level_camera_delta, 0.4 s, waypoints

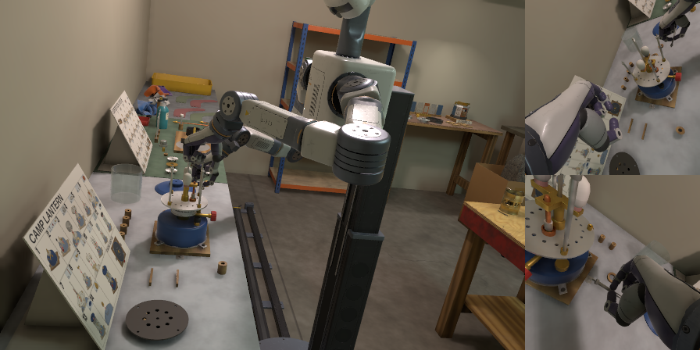R -123 594 1472, 2 99 -12, -99 0 -17, 0, tips 18 36 106, 19 52 108, 7 45 63, -10 42 57, -21 41 51. L -95 404 1108, 0 100 -1, 80 0 -60, 6, tips 18 -32 106, 18 -62 108, 7 -43 74, -10 -40 66, -22 -39 60. Base. Camera 1538, 5 33 94, 99 -15 0

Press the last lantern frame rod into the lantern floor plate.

R490445485473450488501t501504498i501495497m500500500r500501499l500501499 L500501500500500500501t500501500i500500500m500500500r500500499l500500499 B500500500
